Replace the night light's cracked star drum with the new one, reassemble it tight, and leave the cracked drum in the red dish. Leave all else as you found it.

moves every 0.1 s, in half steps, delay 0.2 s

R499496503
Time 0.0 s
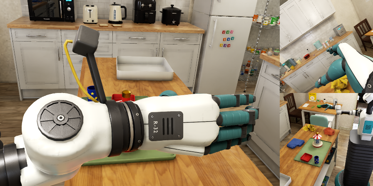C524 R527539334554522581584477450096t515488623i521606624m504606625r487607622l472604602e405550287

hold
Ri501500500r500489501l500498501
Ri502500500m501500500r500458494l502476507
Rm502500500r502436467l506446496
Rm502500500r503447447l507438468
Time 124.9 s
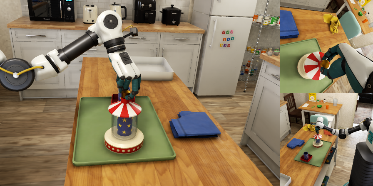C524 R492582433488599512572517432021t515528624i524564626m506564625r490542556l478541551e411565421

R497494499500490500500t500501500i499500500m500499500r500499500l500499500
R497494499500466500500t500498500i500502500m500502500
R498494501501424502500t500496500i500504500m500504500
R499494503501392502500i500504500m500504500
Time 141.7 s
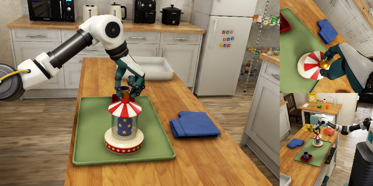C524 R493582433485598491587518547031t515523625i524569626m507569625r490541558l478540553e411565402

R493494503502394499500r500500502
R494494502502396499500t500503500i500498500m500499500r500500503
R494496502500410500500t500505500i500494500m500495500
R494496502500432500500
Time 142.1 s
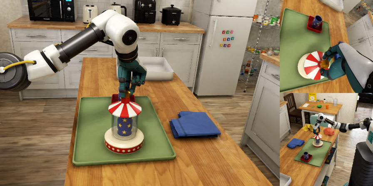C524 R493582433495598483528518594030t515524624i524569626m507569625r490540564l478539559e417557401

R494496501500458500500t500501500i499494500m500495500
R494494501502482499500i499498500m500495500
R497496499499520498500m500497500
R499496498499564498500t500509498i500497499m499498499l501500500
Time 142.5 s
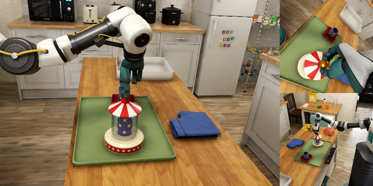C524 R492582433502598483486517597023t516526625i524564626m507565626r490540566l478539559e421548410

R499496498500592500500t500514497i499494498m499496498r500500497l501501498
R499496498500602500500t501518495i499492497m499494496
R499496498500604500500t501516496m500493497l501500497
R499496498500608500500i499491498m500492497r500500497l501500498
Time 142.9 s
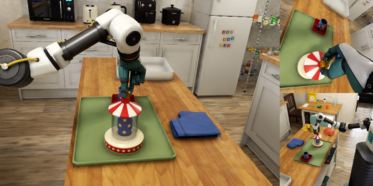C524 R492582433494598483531518593022t515527625i524563626m506564626r490540564l479539558e418555403

R499494498500610500500i499491498l500500498
R499496498500614500500t502515496r500500497l500500498
R498496496500614500500
R497496497500616500500r500500497l500501498
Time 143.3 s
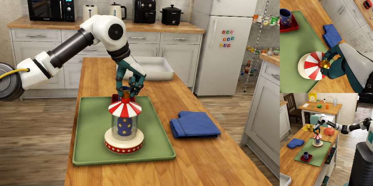C524 R493582433484598492588517544021t515528625i524562626m507564625r490540561l479540556e412563400

R497496497498616501500
R495496498498614501500r500501497l500501498
R495496498498602501500
R495496498498562501500l500501498
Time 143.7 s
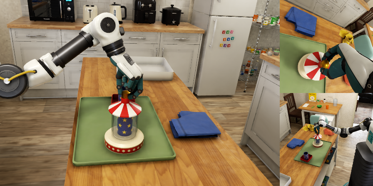C524 R493582433484598507592518464021t515528625i524562626m507564625r491540558l479540553e410567412

R496494500498522501500r499501499
R496496500500504500500
hold
Rr500502499
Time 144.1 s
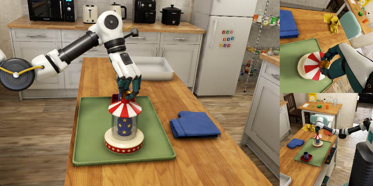C524 R493582433488599512572517433021t515528625i524562626m507564625r490541557l478541551e411565421

R496494502500498500500t502511497i499494498m500494498r500501500
R496494502500492500500t500503499i500498499m500498499
R496496502500476500500t500499500i500501500m500501500r500499500
R496496502501438502500t500497500i500503500m500503500r500499500
R497496503501400502500t500495500i500506500m500505500r500499501l500500501
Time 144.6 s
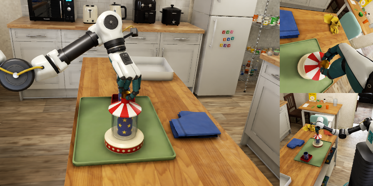C524 R493582433488599511573517434021t516527625i525563626m507564626r490542556l478542551e411565421

R497496503500378500500t499496500i499507500m500505500r500499502
R497496503500376500500t500499500m500503500r500499506l501498505
R497494503502378499500t500501500i499501500r500499505l500499503
R495494504502382499500m500499500l501497504
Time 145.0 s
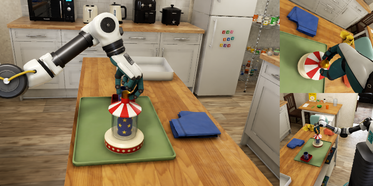C524 R492582433482598502598518489031t515523625i525568626m507569625r490541557l478542552e410567409

R495496504502388499500r500500502l501498503
R495496504502390499500r500500502
R494496502502396499500r500500502
R494496501500396500500r500500502l500500501
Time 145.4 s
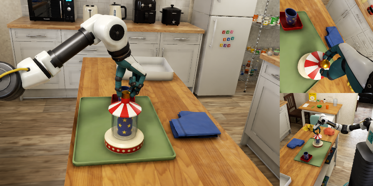C524 R492582433487598487572518567031t515524625i524570626m507570626r490540562l479538556e413561399

R494494501500404500500t500506500i500493500m500494500r500500502l500501502
R494494502500424500500r500500502
R494496502500450500500t500506500i500493500m500494500
R494496501500476500500t499502499i500497499m500499499
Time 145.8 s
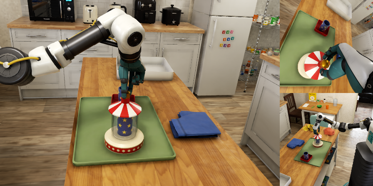C524 R492582433499598482508518598029t515525625i524569626m507568626r490540565l479538558e419552406

R496496500500506500500t499508498i499497499m500498499l500500499
R497496499499550498500t500513496i499495498m499495498r500500497l500500498
R499496498499584498500t501517495i499493498m499493497l501500497
R499496498500600500500r500500497
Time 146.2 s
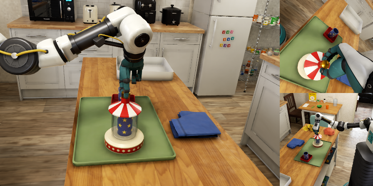C524 R492582433502598483488517598023t515526625i524563626m507565625r490540566l479539560e421549410

R500496500502604499500m500492497r500500497l501501497
R500496500500608500500r500500497
R499494498500610500500l500500498
R499496498500612500500r500500497l500500498
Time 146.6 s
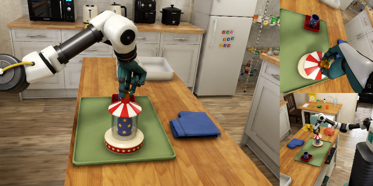C524 R492582433492598484543518589021t515528624i524563625m506565625r490540563l479539557e415559399

R499496498500614500500
R497494497500614500500
R497496497498614501500r500501498l500501498
R496496495498616501500
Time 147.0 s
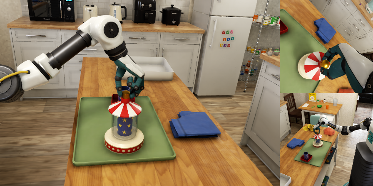C524 R493582433483599497596517521021t515528624i524563626m506565625r490540559l479540554e411566403

R494494496498610501500t501513497m500494498
R495494498498572501500t500505499i499497499m500497499r500500501l500500501
R496494500498518501500t500499500i500501500m500501500r500499501
R496496500500456500500t500497500i500503500m500503500
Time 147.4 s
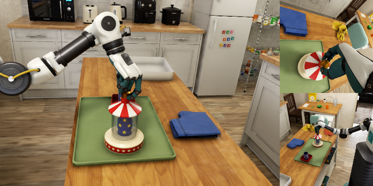C524 R493582433486599510581517444021t515528624i524563626m507565625r491541557l479541552e411566419

R498496501500408500500t500496500i500504500m500504500
R497496503500382500500l500499500
R498496505500378500500t500499500
R496496506500376500500i500502500r500500502l500500501
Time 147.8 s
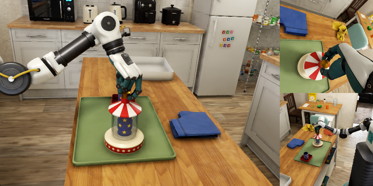C524 R493582433484599506591517462027t515525624i524566626m507567625r491540558l478540553e410567415

R496496506503380501500l501500502
R495496504503384501500l500500503
R495494504502388499500r500500502l500500503
R494494502502392499500l500500503
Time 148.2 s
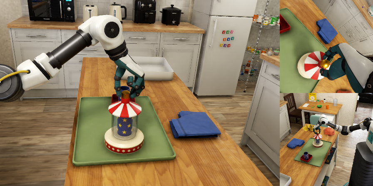C524 R492582433484598491588518545030t515524624i524569626m507569626r491540560l478540554e412564401

R494496502502394499500r500500502
R494494502502400499500t500505500i500494500m500494500r499500505l501499503
R494494502500418500500
R494496501500440500500t500505500i500494500
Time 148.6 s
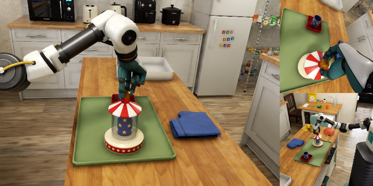C524 R492582433495598483530518594030t515524624i524569626m507569626r491540562l478540557e417556402

R494496501500468500500t499500500i500493500m500499500
Rt499502499i499498499m500498499
Rt500508498i499497499m499496499r500501499l500500499
Rt500514497i499496498m499494498r500500497l500500497
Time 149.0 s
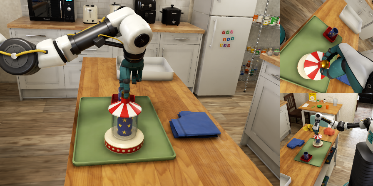C524 R492582433502599483486517597023t516526625i524563626m507565626r490540566l479539560e422548410

R497496499499506498500t500513497l501500497
R499496498499540498500i499495498r500500497
R500496500500576500500t500512497i499494499m500494498r500500497l501501497
R499496498500596500500t500513496i499493498m500493497
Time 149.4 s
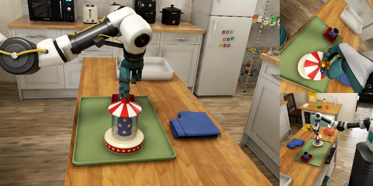C524 R492582433502598483487517598021t516528625i524563626m506564626r490540564l479539557e421548410

R501496497500604500500t500514496m500492497r500500497
R501496497499608498500t501515496r500501497l500500498
R499496498499610498500i498493498l500500498
R498496496500612500500r500501497l500500498
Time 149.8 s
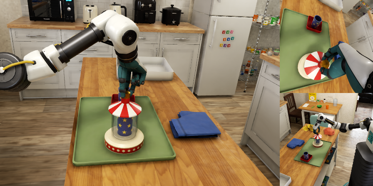C524 R492582433491598484546518587021t516528624i524563626m506564625r490540561l479540555e416558400

R498496496500616500500l500501498
R498496496500614500500
R496496495500614500500r500501499
R496496495500614500500
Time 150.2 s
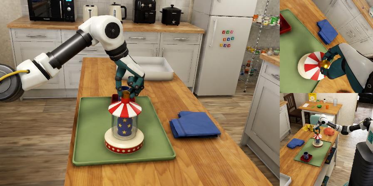C524 R493582433483598495595517527021t516528624i524563626m506564626r490541558l479540552e411565402

R496496495498616501500
R495496498498588501500t500507499i499496499m500496499
R495496498t500501500i500501500m500500501r500499500
R496496500500480500500t500498500i500502500m500502500
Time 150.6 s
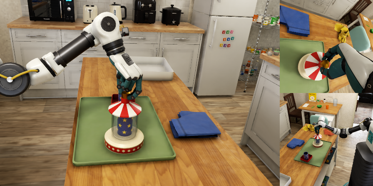C524 R493582433485598510584518449021t516528624i524563626m506564625r490541557l478541551e410567417

R496498502500428500500t500496500i500504500m500504500
R496496502500398500500i500504500m500504500
R499496503500390500500t500497500m500503500
R498496505500388500500t500499500
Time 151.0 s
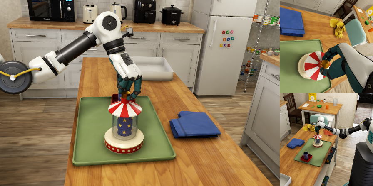C524 R493582433485598509587517453025t516526625i524566626m506566626r490541557l478541551e410567416

R496496506500388500500i500502500r500500501l500500501
R496494506502390499500r500500503
R495494504502388499500t499501500i500501500r500499504l500499505
R494494502507388495500r500500506l500499504
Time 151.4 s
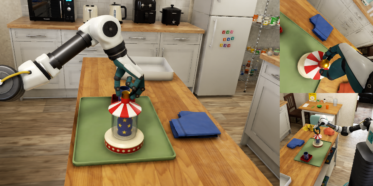C524 R492582433483598494594518529031t516523625i524569626m506569626r490540557l478541551e411565403

R494492501514390492500
R495492498518400492500l500500502
R497492497522410495500r500500502
R497494497521418498500t500502500i500497500m500497500r500500503l501499503
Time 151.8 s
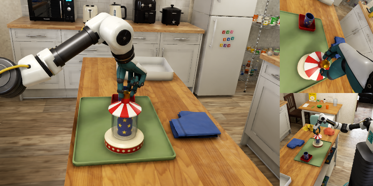C524 R492582433494599488545514588031t515524625i524570626m506569626r490540563l478540556e415558397

R497494499514432498500t500506500i500493500m500494500l501499503
R496494502506450499500m500494500
R494494502500468500500t500506499i500493499m500494499
Rt500501499i500498499m500493499
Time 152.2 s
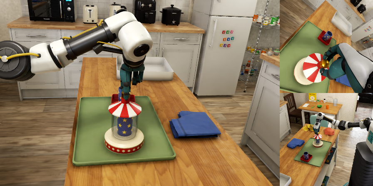C524 R493582433500600500488500599026t515526625i524567626m506567626r490540566l479539559e421548403

R493496499t500506499i499496499m500497499r500500499
Rt500512497i499494498m500497498r500500497l500501498
Rt500514497m500497498l501500497
R495496498500510500500t501519494i499490497m499492496r500500497
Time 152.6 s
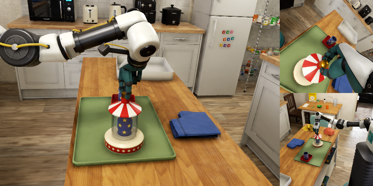C524 R493582433500600500474500596022t516526625i524564626m506562626r490540566l479539560e424542409

R493496499500526500500t502523492i498488496m499489495r500500497l501500497
R493496499499536498500
R493496499499540498500r499500497l500500498
R494498501502540499500t504525491i497486496m500487495r499500497l500500498
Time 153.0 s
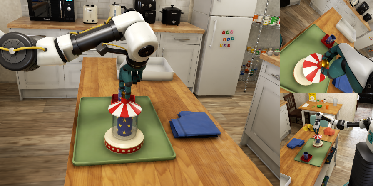C524 R493582433500600500482500598019t514529624i525563625m506563625r491540563l480539557e422546405

R494498501502540499500t505528489i497485495m500486494l500500498
R496498500500540500500t506531487i497484494m500485493r500501497l500501498
R496498500500542500500t507531488m499484493l500501498
R496498500500542500500r500501498
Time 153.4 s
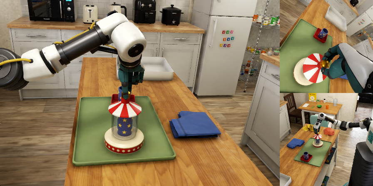C524 R492582433501600500510500599019t513529624i524563626m506563625r490540559l479539554e417553395

R496498500500540500500r500501498l500501499
R496498500500540500500
R496498500500542500500
R496498500500540500500r500502499l500501499
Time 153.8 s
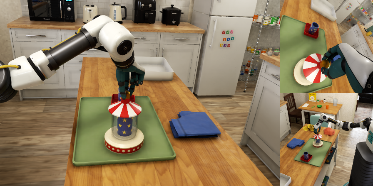C524 R492582433500600500538500592018t513529624i523563625m505563625r490541557l478541552e412557387

R496498500500540500500
R496498500500540500500
R496498500500540500500
R496498500500542500500
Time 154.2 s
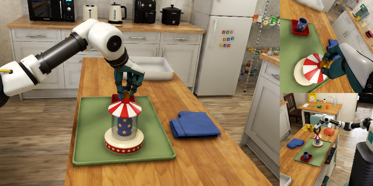C524 R492582433500600500563499578018t514529624i523563625m505563625r490543556l478542551e409560383

R496498500498542501500
R496498500498542501500
R496498500500540500500
R497498499500540500500t508531487i498483494
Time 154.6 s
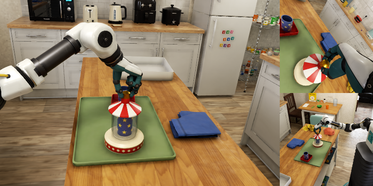C524 R492582433500600500583499556018t513530624i523563625m505563625r490543556l478542551e406564384

R497498499498540501500
R497498499498542501500
R496498500498542501500
R496498500500534500500
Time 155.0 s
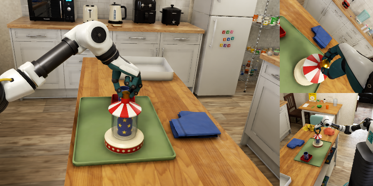C524 R492582433500600500595500531018t514530624i525562625m505563626r490543556l478542551e405568390

R497498499500524500500
R497498499500516500500
R496498500498514501500
R498496501500498500500
